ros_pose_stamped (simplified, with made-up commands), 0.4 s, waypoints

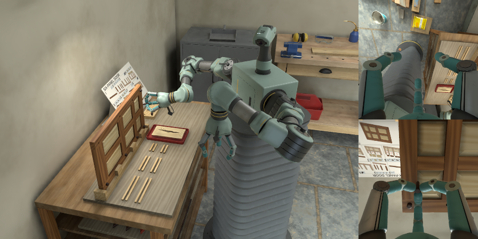R 461 -441 1066, 78 -53 -34, 63 62 47, 10, tips 0 -14 131, 11 6 132, -11 6 131. L 372 290 1235, 0 0 -100, 100 0 0, 80, tips 0 48 146, 41 -24 147, -41 -24 147. Base. Camera 823 1202 2012, -27 -80 -53, -94 33 -3
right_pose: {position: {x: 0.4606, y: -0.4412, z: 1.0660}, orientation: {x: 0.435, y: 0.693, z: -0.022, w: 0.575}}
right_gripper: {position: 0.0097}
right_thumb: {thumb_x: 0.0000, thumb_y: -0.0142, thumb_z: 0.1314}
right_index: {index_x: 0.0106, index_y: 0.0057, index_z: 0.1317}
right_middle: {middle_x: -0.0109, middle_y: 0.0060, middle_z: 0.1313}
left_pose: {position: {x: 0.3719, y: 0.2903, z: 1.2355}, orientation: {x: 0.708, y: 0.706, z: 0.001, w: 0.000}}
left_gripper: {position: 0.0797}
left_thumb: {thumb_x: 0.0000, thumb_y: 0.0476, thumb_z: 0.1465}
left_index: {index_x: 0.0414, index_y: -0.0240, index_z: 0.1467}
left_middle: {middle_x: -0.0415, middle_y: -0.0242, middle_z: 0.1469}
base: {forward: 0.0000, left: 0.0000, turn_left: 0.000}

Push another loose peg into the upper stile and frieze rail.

right_pose: {position: {x: 0.5061, y: -0.3851, z: 1.1270}, orientation: {x: 0.386, y: 0.611, z: -0.028, w: 0.690}}
right_gripper: {position: 0.0000}
right_thumb: {thumb_x: 0.0000, thumb_y: -0.0096, thumb_z: 0.1289}
right_index: {index_x: 0.0028, index_y: 0.0017, index_z: 0.1266}
right_middle: {middle_x: -0.0034, middle_y: 0.0024, middle_z: 0.1264}
left_pose: {position: {x: 0.3720, y: 0.2906, z: 1.2354}, orientation: {x: 0.708, y: 0.706, z: 0.001, w: 0.001}}
left_gripper: {position: 0.0798}
left_thumb: {thumb_x: 0.0000, thumb_y: 0.0468, thumb_z: 0.1466}
left_index: {index_x: 0.0417, index_y: -0.0240, index_z: 0.1471}
left_middle: {middle_x: -0.0414, middle_y: -0.0241, middle_z: 0.1470}
